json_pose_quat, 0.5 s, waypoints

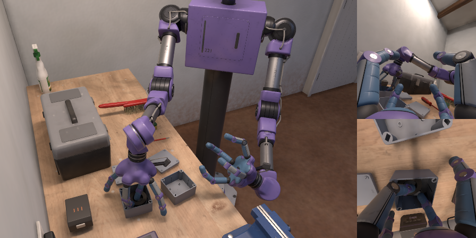R 795 -222 36, 19 -4 -98, 96 -23 19, 15, tips 0 -18 178, 116 0 177, 0 17 178, -116 0 177. L 641 38 177, 7 -81 58, -49 49 73, 124, tips 0 72 179, 72 0 178, 0 -71 179, -71 0 178. Camera 1412 18 887, -79 -12 -60, -19 98 4
{"right": {"position": [0.795, -0.222, 0.036], "rotation": [0.075, 0.781, 0.618, 0.060], "gripper": 0.015, "thumb": [0.000, -0.018, 0.178], "index": [0.116, 0.000, 0.177], "middle": [0.000, 0.017, 0.178], "ring": [-0.116, 0.000, 0.177]}, "left": {"position": [0.641, 0.038, 0.177], "rotation": [0.857, 0.447, -0.086, 0.239], "gripper": 0.124, "thumb": [0.000, 0.072, 0.179], "index": [0.072, 0.000, 0.178], "middle": [0.000, -0.071, 0.179], "ring": [-0.071, 0.000, 0.178]}}

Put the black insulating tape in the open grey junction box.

{"right": {"position": [0.791, -0.222, 0.095], "rotation": [0.091, 0.779, 0.616, 0.081], "gripper": 0.049, "thumb": [0.000, -0.034, 0.178], "index": [0.141, 0.000, 0.162], "middle": [0.000, 0.034, 0.179], "ring": [-0.142, 0.000, 0.161]}, "left": {"ring": [-0.072, 0.000, 0.178]}}
